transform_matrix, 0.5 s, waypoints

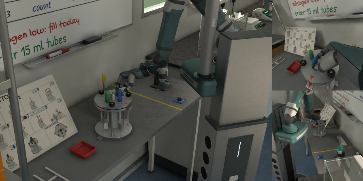R 93 507 218, -44 55 -71, 77 64 2, 7, tips 16 31 124, 16 61 125, 6 45 63. Base. Camera -1306 891 956, 85 -28 -45, -30 -95 2
matrix: -0.459 0.772 -0.439 0.093 0.541 0.635 0.552 0.507 0.705 0.016 -0.709 0.218; gripper: 0.007; thumb: 0.016 0.031 0.124; index: 0.016 0.061 0.125; middle: 0.006 0.045 0.063
base: 0.000 0.000 0.000

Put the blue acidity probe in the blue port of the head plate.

matrix: -0.459 0.771 -0.441 0.094 0.539 0.636 0.551 0.505 0.706 0.015 -0.708 0.214; gripper: 0.000; thumb: 0.017 0.042 0.121; index: 0.018 0.050 0.122
